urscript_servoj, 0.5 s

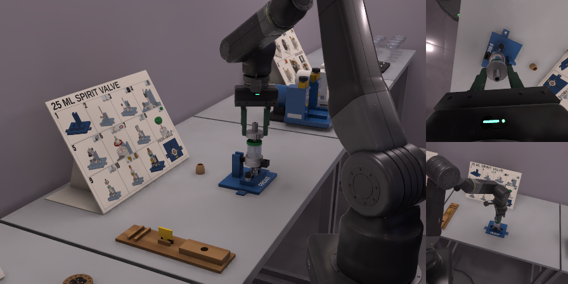R joints 58 34 85 0 60 -149, 267 -450 152, 0 0 -100, 100 2 0, 46. Torso joints 455. Base. Camera 350 811 578, 2 -94 -34, -100 -2 0
servoj([1.0062, 0.6006, 1.4892, -0.0011, 1.0509, -2.5966])
rq_move(149)
set_torso([0.455])
set_base([0.000, 0.000, 0.0000])

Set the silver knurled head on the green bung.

servoj([1.0060, 0.6142, 1.4997, -0.0009, 1.0258, -2.5962])
rq_move(172)
set_base([0.000, 0.000, 0.0001])
